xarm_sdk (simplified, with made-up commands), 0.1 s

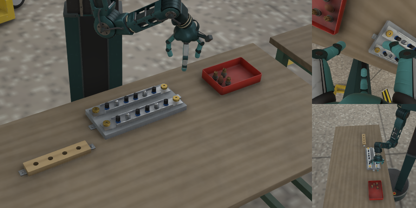R 178 339 148, 0 0 -100, 40 -92 0, 100, tips 0 -58 153, 51 29 153, -50 29 152. Base. Camera 1784 60 1229, -77 9 -63, 8 100 4
arm.set_servo_cartesian([178.1, 339.1, 148.3, 179.9, 0.3, 23.6])
arm.set_gripper_position(572)
arm.move_thumb(0.0, -58.1, 152.7)
arm.move_index(50.6, 29.2, 152.9)
arm.move_middle(-50.0, 28.8, 152.3)
base.move(0.0, 0.0, 0.0)

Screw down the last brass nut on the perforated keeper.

finish()
